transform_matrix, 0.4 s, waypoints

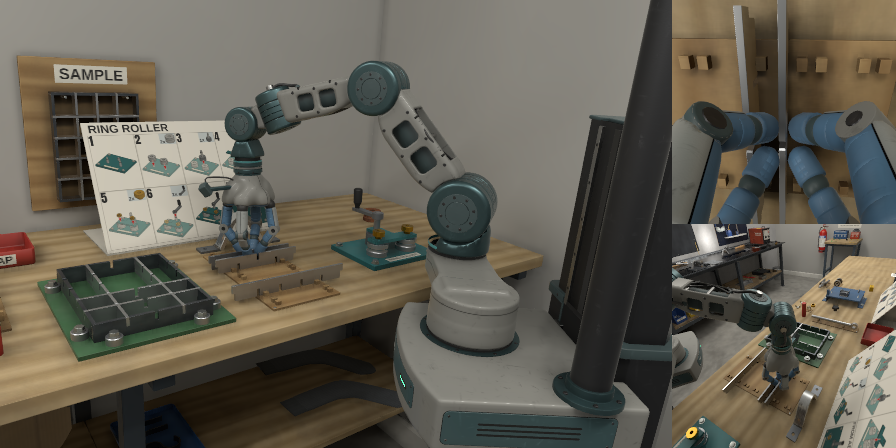R 456 -320 40, -5 7 -100, -16 -99 -6, 18, tips 0 -18 158, 18 0 157, 0 18 157, -18 0 157. Base. Camera 314 793 440, -3 -96 -29, -100 2 6
matrix: 0.986 -0.156 -0.053 0.456 -0.152 -0.986 0.067 -0.320 -0.063 -0.058 -0.996 0.040; gripper: 0.018; thumb: 0.000 -0.018 0.158; index: 0.018 0.000 0.157; middle: 0.000 0.018 0.157; ring: -0.018 0.000 0.157
base: 0.000 0.000 0.000

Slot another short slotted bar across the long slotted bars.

matrix: 0.986 -0.155 -0.053 0.456 -0.152 -0.986 0.067 -0.320 -0.062 -0.058 -0.996 0.038; gripper: 0.008; thumb: 0.000 -0.011 0.155; index: 0.009 0.000 0.154; middle: 0.000 0.009 0.154; ring: -0.008 0.000 0.154
